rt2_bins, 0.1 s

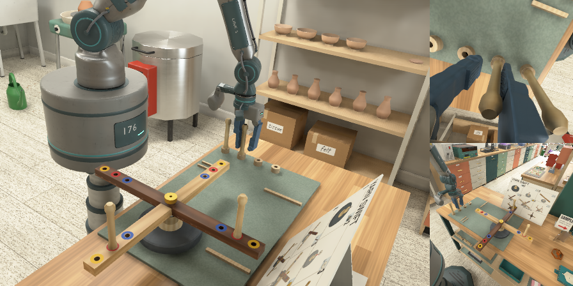R 484 164 59, 3 0 -100, -100 -1 -3, 31. Base. Camera 964 -811 654, -45 75 -48, 84 54 8

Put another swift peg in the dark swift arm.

0 128 128 128 128 128 128 254 128 128 128
